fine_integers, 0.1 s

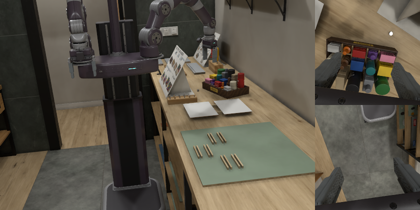R 305 -165 317, 0 0 -100, 0 100 0, 94. L -141 572 230, 1 0 -100, -95 -33 0, 94. Base. Camera 1899 26 705, -94 9 -34, 12 99 -7
30536,-16523,31651,-1,-31415,20,9400,-14080,57223,22964,-25573,18226,-94,9392,0,0,0

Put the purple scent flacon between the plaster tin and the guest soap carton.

done
